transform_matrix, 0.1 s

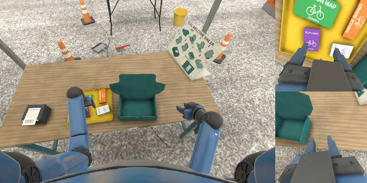R 434 -252 993, 63 23 -74, 34 -94 0, 38. L 487 331 874, 12 5 -99, 32 -95 -1, 80. Base. Head 0 57. Camera 99 0 1681, 54 0 -84, 0 -100 0
right matrix: 0.695 0.342 0.633 0.434 0.255 -0.940 0.229 -0.252 0.673 0.002 -0.740 0.993; gripper: 0.038
left matrix: 0.941 0.317 0.117 0.487 0.313 -0.949 0.045 0.331 0.125 -0.006 -0.992 0.874; gripper: 0.080
base: 0.000 0.000 0.000
head: -0.001 1.001

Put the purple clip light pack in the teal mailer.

right matrix: 0.694 0.343 0.633 0.435 0.255 -0.939 0.230 -0.252 0.674 0.002 -0.739 0.994
left matrix: 0.930 0.366 0.036 0.481 0.365 -0.931 0.015 0.366 0.039 0.000 -0.999 0.865
